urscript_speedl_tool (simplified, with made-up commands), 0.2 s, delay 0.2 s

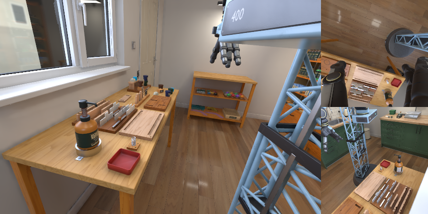R 306 47 786, 0 100 0, 7 0 -100, 152, tips 0 -93 176, 30 118 163, 0 90 178, -30 118 163. Camera 454, 3 38 93, 100 -7 0

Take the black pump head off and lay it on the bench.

speedl(in_tool([-0.078, 0.024, 0.011, 0.00, 0.00, -0.31]), a=5)
rq_move(6)
set_thumb([0.000, 0.033, -0.001])
set_index([0.000, 0.000, 0.000])
set_middle([0.000, -0.035, 0.000])
set_ring([0.000, 0.000, 0.000])
